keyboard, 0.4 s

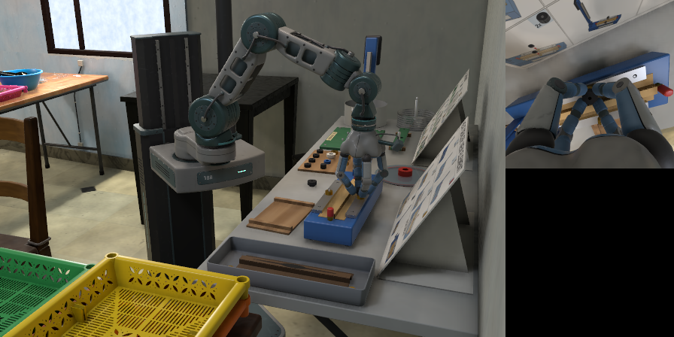R 266 520 1303, 0 100 0, -100 0 -3, 21, tips 0 -19 156, 20 0 157, 0 20 157, -20 0 157. Base. Camera 613, -1 33 94, 100 2 0

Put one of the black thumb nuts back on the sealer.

> q26 z13 thumb 0 -19 6 index 27 -1 11 middle 0 27 11 ring -26 -1 10
